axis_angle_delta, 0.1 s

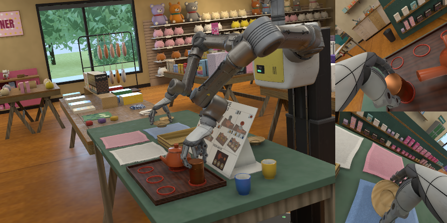R 481 -575 80, 2 0 -100, 91 -42 2, 96, tips 9 -7 134, 25 108 136, 6 103 135, -11 102 131. L 626 193 96, 0 0 -100, -98 -18 0, 55, tips 12 -12 134, 26 -84 135, 7 -84 135, -11 -47 60. Base. Camera 1157 1382 593, -34 -92 -21, -92 37 -11

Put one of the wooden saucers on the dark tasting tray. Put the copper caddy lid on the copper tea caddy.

right position: 0.0 0.0 0.0; gripper: 8.1; thumb: -0.2 0.6 0.1; index: 0.0 0.0 0.0; middle: 0.0 -0.6 0.0; ring: 0.0 0.0 0.0
left position: 0.0 0.0 0.0; gripper: 6.3; thumb: -0.1 0.4 0.0; index: 0.0 -0.7 0.0; middle: 0.0 -0.6 0.0; ring: 0.0 0.1 0.2
base: 0.0 0.0 0.0
